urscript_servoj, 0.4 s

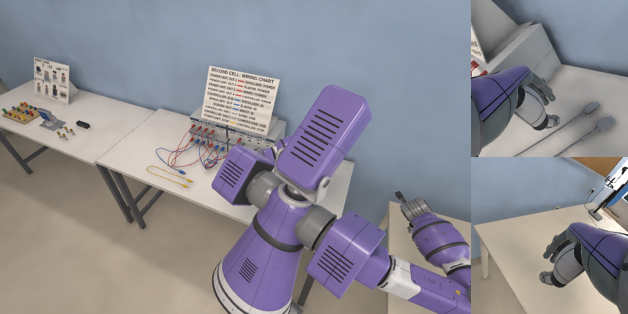R joints 82 71 -68 127 41 -88 94, 467 -307 192, 7 6 -100, 78 -62 2, 25, tips 15 27 124, 24 67 125, 7 66 125, -10 41 66. L joints 67 32 -44 82 12 -104 102, 577 309 93, 10 -1 -99, -22 -98 -1, 27, tips 15 -26 125, 23 -68 125, 6 -68 125, -10 -40 66. Torso joints 469. Base. Camera -380 -242 1113, 48 54 -69, 72 -69 -3
servoj([1.4338, 1.2430, -1.1845, 2.2099, 0.7141, -1.5310, 1.6443]) # right
rq_move(188) # right
set_thumb([0.015, 0.027, 0.124]) # right
set_index([0.024, 0.067, 0.125]) # right
set_middle([0.007, 0.066, 0.125]) # right
set_ring([-0.010, 0.041, 0.066]) # right
servoj([1.1638, 0.5615, -0.7760, 1.4226, 0.2136, -1.8076, 1.7865]) # left
rq_move(183) # left
set_thumb([0.015, -0.026, 0.125]) # left
set_index([0.023, -0.068, 0.125]) # left
set_middle([0.006, -0.068, 0.125]) # left
set_ring([-0.010, -0.040, 0.066]) # left
set_torso([0.469])
set_base([0.000, 0.000, 0.0000])

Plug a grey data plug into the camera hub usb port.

servoj([1.4333, 1.2438, -1.1843, 2.2108, 0.7144, -1.5298, 1.6450]) # right
rq_move(187) # right
set_thumb([0.015, 0.026, 0.124]) # right
set_index([0.024, 0.066, 0.125]) # right
servoj([1.2205, 0.4205, -0.8030, 1.1420, 0.1512, -1.7227, 1.8695]) # left
set_index([0.023, -0.067, 0.125]) # left
